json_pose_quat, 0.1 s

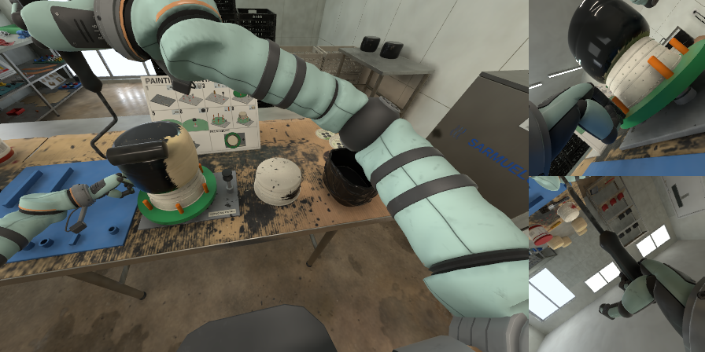R 491 198 1332, 80 58 16, -59 81 0, 9, tips 13 12 105, 16 34 55, 5 33 55. L 559 291 919, 35 -62 -70, -36 61 -71, 0, tips 18 -37 68, 15 -39 104, 5 -36 62. Base. Head -11 40. Camera 142 -15 1363, 66 -15 -74, -19 -98 3
{"right": {"position": [0.491, 0.198, 1.332], "rotation": [0.723, -0.198, 0.619, 0.235], "gripper": 0.009, "thumb": [0.013, 0.012, 0.105], "index": [0.016, 0.034, 0.055], "middle": [0.005, 0.033, 0.055]}, "left": {"position": [0.559, 0.291, 0.919], "rotation": [0.096, -0.239, 0.892, -0.372], "gripper": 0.000, "thumb": [0.018, -0.037, 0.068], "index": [0.015, -0.039, 0.104], "middle": [0.005, -0.036, 0.062]}, "base": [0.000, 0.000, 0.000], "head": [-0.190, 0.700]}

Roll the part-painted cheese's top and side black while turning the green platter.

{"right": {"position": [0.469, 0.198, 1.331], "rotation": [0.724, -0.199, 0.617, 0.236], "gripper": 0.012, "index": [0.017, 0.038, 0.053], "middle": [0.006, 0.036, 0.053]}, "left": {"position": [0.570, 0.287, 0.912], "rotation": [0.092, -0.227, 0.896, -0.370], "index": [0.015, -0.036, 0.103]}}
